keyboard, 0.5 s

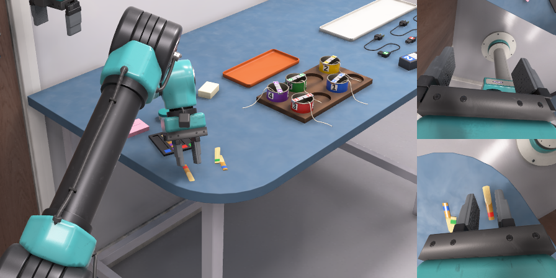R -40 901 1333, 15 86 -48, -96 0 -29, 28. L -349 641 1512, 0 100 0, 84 0 -55, 94. Camera 943, 0 53 84, 100 -1 0

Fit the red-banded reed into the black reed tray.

R> a1 f4 w1
